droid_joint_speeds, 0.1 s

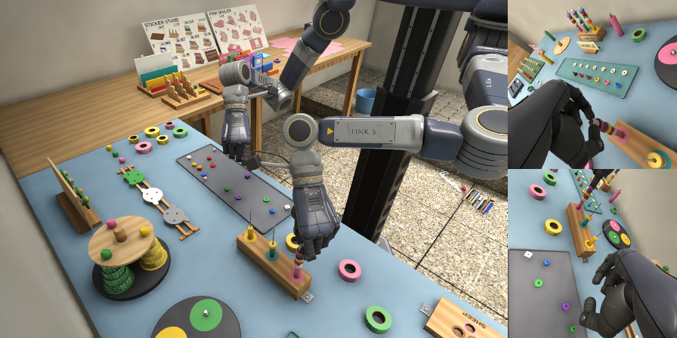R joints 50 31 -53 102 50 -87 -33, 472 -162 943, 2 2 -100, 62 78 3, 10, tips 17 29 106, 18 66 108, 7 43 74, -10 40 66, -22 39 59. L joints 17 77 -94 72 44 -99 115, 579 148 943, 1 2 -100, -51 -86 -3, 1, tips 18 -34 106, 19 -57 108, 7 -44 67, -10 -40 60, -21 -40 54. Torso joints 632. Base. Camera 907 356 1444, -53 -58 -62, -74 67 0

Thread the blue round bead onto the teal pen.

[0.00, 0.01, 0.00, 0.00, 0.00, 0.00, 0.00, 0.89, 0.000, 0.000, 0.000, 0.000, 0.000, 0.000, 0.000, 0.000, 0.000, 0.000, 0.000, 0.000, 0.000, 0.000, 0.000, 0.76, 0.09, -0.26, 0.75, -0.27, 1.23, -1.43, 1.00, 0.000, 0.000, 0.000, 0.000, 0.000, 0.000, 0.000, 0.000, -0.017, 0.001, -0.009, -0.016, -0.004, -0.010, -0.011, -0.001, 0.000, 0.000, 0.00]
